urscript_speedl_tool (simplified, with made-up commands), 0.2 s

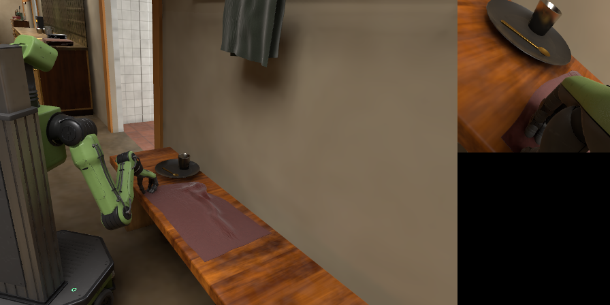R -346 781 1384, 1 100 0, 69 0 73, 12, tips 15 32 124, 21 60 125, 4 60 125, -12 61 121. Camera 796, 3 37 93, 100 -7 0

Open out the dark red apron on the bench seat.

speedl(in_tool([0.006, -0.010, -0.003, 0.00, 0.04, -0.04]), a=5)
rq_move(217)
set_thumb([0.000, 0.000, 0.000])
set_index([0.000, 0.000, 0.000])
set_middle([0.000, 0.000, 0.000])
set_ring([0.000, 0.000, 0.000])
